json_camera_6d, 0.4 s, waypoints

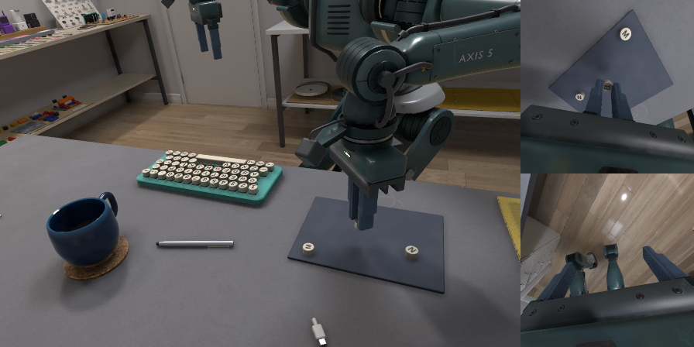R -135 -333 950, 10 85 52, -41 -44 80, 110. L 144 60 500, 10 85 52, -25 -48 84, 15. Base. Camera 385, -10 -85 -52
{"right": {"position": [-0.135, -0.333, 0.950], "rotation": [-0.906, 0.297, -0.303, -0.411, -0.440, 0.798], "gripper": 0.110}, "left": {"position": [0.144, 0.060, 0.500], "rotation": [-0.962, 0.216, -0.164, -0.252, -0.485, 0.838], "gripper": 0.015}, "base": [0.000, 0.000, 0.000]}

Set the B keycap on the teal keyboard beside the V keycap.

{"right": {"position": [-0.135, -0.333, 0.950], "rotation": [-0.906, 0.297, -0.303, -0.411, -0.440, 0.798], "gripper": 0.110}, "left": {"position": [0.034, 0.003, 0.596], "rotation": [-0.994, 0.070, 0.083, 0.033, -0.531, 0.847], "gripper": 0.000}, "base": [0.000, 0.000, 0.000]}
